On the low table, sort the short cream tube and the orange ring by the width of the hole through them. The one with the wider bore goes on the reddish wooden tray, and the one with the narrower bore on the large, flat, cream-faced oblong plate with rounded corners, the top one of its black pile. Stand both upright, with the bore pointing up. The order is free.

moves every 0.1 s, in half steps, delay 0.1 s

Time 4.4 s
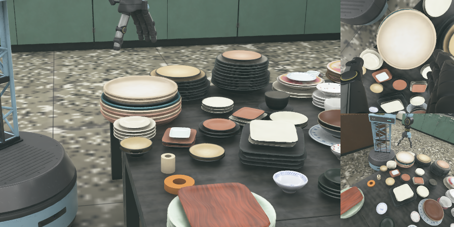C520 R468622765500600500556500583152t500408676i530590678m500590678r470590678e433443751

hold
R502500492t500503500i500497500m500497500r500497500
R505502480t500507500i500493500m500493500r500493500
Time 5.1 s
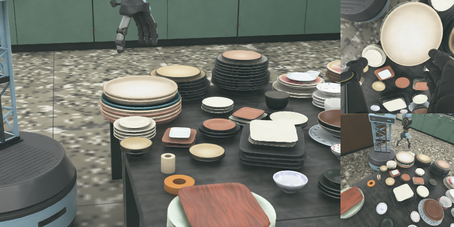C520 R471623756501600500556499583135t500419676i530578678m500578678r470578678e435444746

R528508393499498497500t500507500i500489500m500489500r500489500
R527508391498498495500t500507500i500489500m500489500r500489500
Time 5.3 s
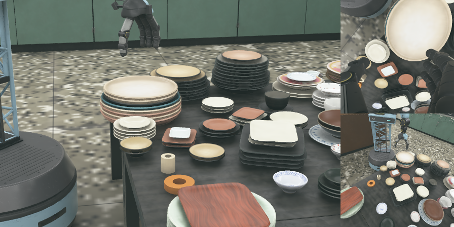C520 R474624745502600500555499584125t500423676i530572678m500572678r470572678e436444739

R529506392498498495500t500507500i500488500m500488500r500488500
R529504392498498495500t500507499i500489500m500489500r500489500
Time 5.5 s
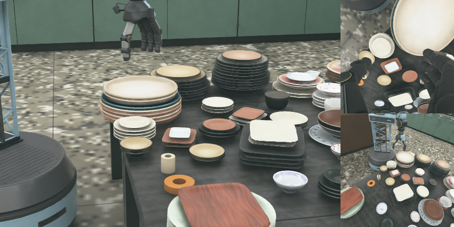C520 R477624734503600499554499584114t500427676i530565678m500565678r470565678e438445731

R529506392498498495500t500508499i500489500m500489500r500489500
R529508392498498495500t500509499i500489500m500489500r500489500
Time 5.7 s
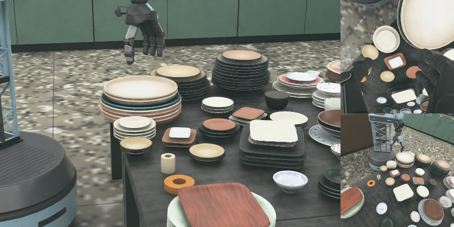C520 R480625723505600499554498584103t500431676i530558678m500558678r470558678e438446723

R529508392498498495500t500509500i500488500m500488500r500488500
R529506392498498495500t500510500i500495500m500490500r500490500
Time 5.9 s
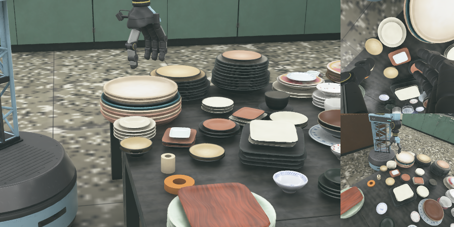C520 R483626712507600499553498585092t500436676i530552678m500552678r470552678e439448714

R526506392498498495500t500511500i500495500m500495500r500495500
R528508393498498495500t500511500i500496500m500497500r500497500
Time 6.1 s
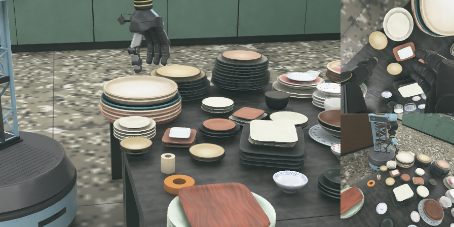C520 R486626701508600498552497585081t500441676i530547678m500545678r470545678e438449706

R529508392498500495500t500510500
R529508392498500495500t500501500i500499500
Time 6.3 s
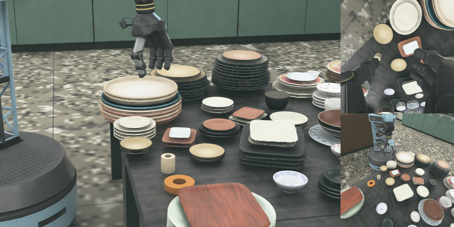C520 R489627690510599498551497586073t500448676i530545678m500544678r470544678e437451697

R526510392498498495500t500504500i500497500m500496500r500496500
R528514393t500502500i500499500m500499500r500499500
